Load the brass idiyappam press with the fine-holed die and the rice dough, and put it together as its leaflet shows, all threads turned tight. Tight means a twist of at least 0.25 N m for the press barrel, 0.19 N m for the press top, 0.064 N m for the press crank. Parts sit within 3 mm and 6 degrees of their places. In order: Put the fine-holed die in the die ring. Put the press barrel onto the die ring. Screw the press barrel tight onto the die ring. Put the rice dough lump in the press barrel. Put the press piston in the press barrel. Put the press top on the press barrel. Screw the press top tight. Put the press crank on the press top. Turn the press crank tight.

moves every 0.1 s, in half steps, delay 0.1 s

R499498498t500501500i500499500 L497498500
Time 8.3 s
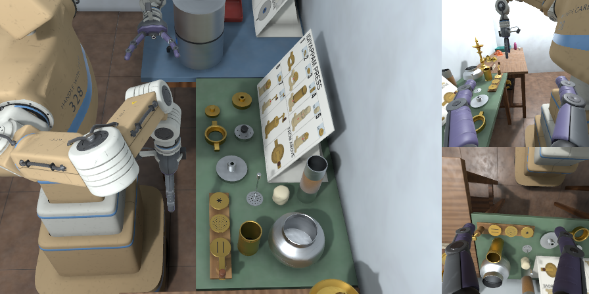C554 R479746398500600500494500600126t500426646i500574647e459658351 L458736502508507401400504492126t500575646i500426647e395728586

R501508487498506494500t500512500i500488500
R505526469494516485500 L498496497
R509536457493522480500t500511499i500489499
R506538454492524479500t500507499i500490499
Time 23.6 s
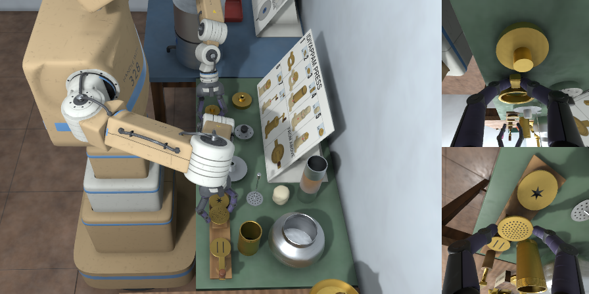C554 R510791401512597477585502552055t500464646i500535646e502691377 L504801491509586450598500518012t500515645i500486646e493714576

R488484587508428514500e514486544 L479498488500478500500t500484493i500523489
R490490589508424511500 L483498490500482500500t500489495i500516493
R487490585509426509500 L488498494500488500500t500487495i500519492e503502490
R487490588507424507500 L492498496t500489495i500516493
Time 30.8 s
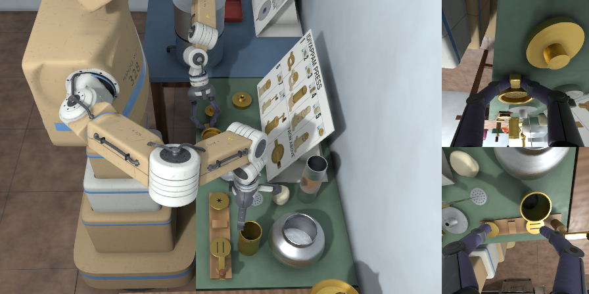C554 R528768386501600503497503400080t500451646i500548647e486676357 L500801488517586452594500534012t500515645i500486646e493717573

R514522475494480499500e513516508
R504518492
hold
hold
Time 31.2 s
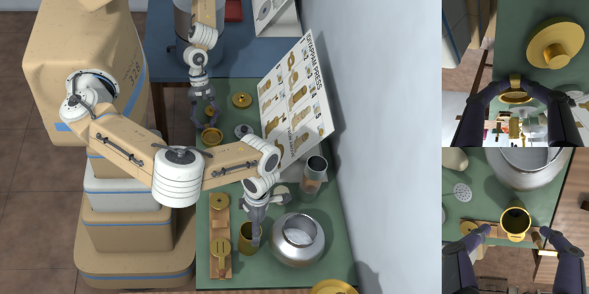C554 R531772380500600501510501401080t500451646i500548647e488678358 L500801488517586452594500534012t500515645i500486646e493717573

hold
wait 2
R498496504
hold
R498496504
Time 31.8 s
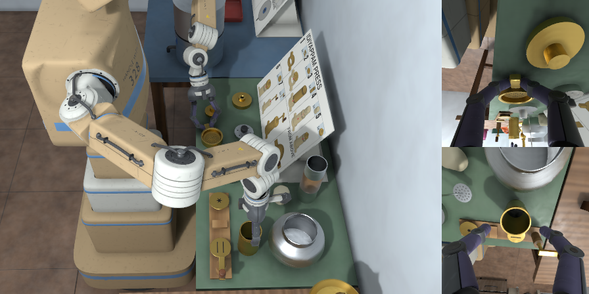C554 R531772380500600500510500401080t500451646i500548647e488678358 L500801488517586452594500534012t500515645i500486646e493717573

hold
hold
hold
R497514500500498500500
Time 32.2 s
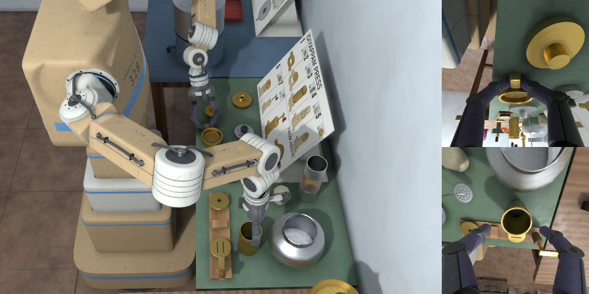C554 R531771381500600500510500401080t500451646i500548647e488678358 L500801488517586452594500534012t500515645i500486646e493717573

R499530498
R500534500
R500530500e509528506
R500524500e508528504
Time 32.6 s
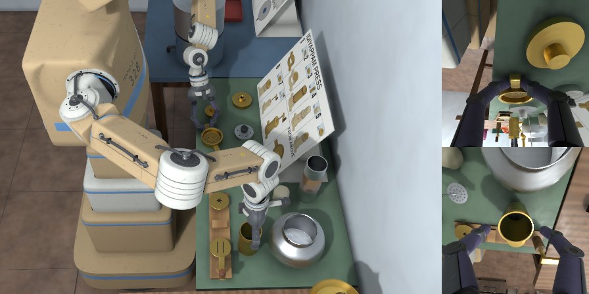C554 R532778380500600500511500401080t500451646i500548647e489681359 L500801488517586452594500534012t500515645i500486646e493717573

R497518500
R498508501 L497500500
Lt500486494i500521491
R497496502 Lt500484493i500523489
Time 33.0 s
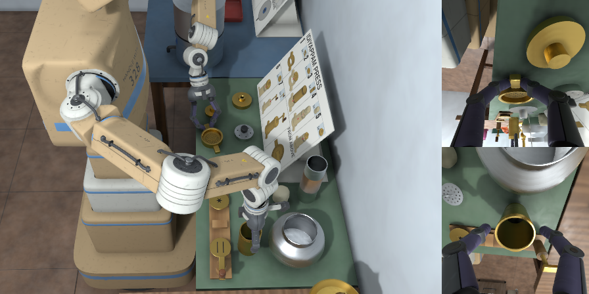C554 R532782380500600500511500401080t500451646i500548647e490685358 L500801488517586452594500534012t500515645i500486646e493717573

hold
Rt500506500i500494500
Rt500512500i500488500
Ri500488500
Rt500510500i500489500
